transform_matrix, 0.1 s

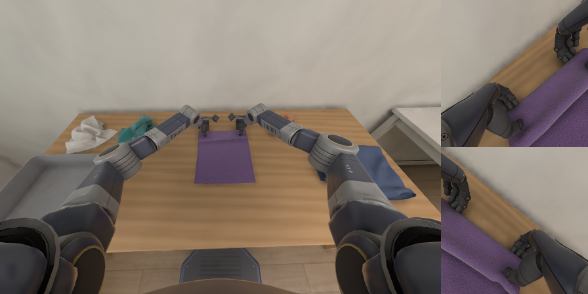R 702 -107 822, -4 9 -100, 99 14 -3, 33, tips 15 23 124, 21 71 126, 4 71 126, -13 71 122, -27 74 110. L 693 81 822, -3 -8 -100, -99 11 3, 30, tips 15 -25 124, 21 -71 125, 4 -71 125, -13 -71 122, -28 -74 110. Base. Head 0 52. Camera 110 0 1427, 62 0 -79, 0 -100 0
right matrix: -0.132 0.990 -0.040 0.702 0.987 0.135 0.088 -0.107 0.093 -0.028 -0.995 0.822; gripper: 0.033; thumb: 0.015 0.023 0.124; index: 0.021 0.071 0.126; middle: 0.004 0.071 0.126; ring: -0.013 0.071 0.122; little: -0.027 0.074 0.110
left matrix: -0.105 -0.994 -0.035 0.693 -0.991 0.108 -0.084 0.081 0.087 0.026 -0.996 0.822; gripper: 0.030; thumb: 0.015 -0.025 0.124; index: 0.021 -0.071 0.125; middle: 0.004 -0.071 0.125; ring: -0.013 -0.071 0.122; little: -0.028 -0.074 0.110
base: 0.000 0.000 0.000
head: -0.002 0.902

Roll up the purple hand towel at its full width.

right matrix: -0.132 0.990 -0.045 0.702 0.987 0.135 0.081 -0.107 0.087 -0.034 -0.996 0.817
left matrix: -0.103 -0.994 -0.043 0.692 -0.991 0.106 -0.078 0.082 0.082 0.035 -0.996 0.817; gripper: 0.032; thumb: 0.015 -0.023 0.124; little: -0.028 -0.073 0.110
head: 0.000 0.902
